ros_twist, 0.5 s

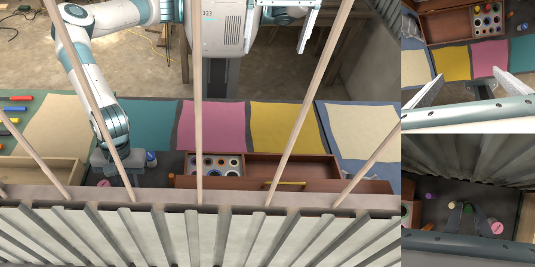R 790 -267 69, 21 0 -98, 0 -100 0, 29. L 509 119 375, 0 0 -100, 0 -100 0, 128. Base. Camera 1144 -45 784, -64 -3 -77, -3 100 -1

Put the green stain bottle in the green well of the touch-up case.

right_twist: {linear: {x: -0.001, y: 0.000, z: 0.001}, angular: {x: 0.00, y: 0.00, z: 0.00}}
right_gripper: {position: 0.021}
left_twist: {linear: {x: 0.000, y: 0.000, z: 0.000}, angular: {x: 0.00, y: 0.00, z: 0.00}}
left_gripper: {position: 0.128}
cmd_vel: {linear: {x: 0.000, y: 0.000}, angular: {z: 0.000}}
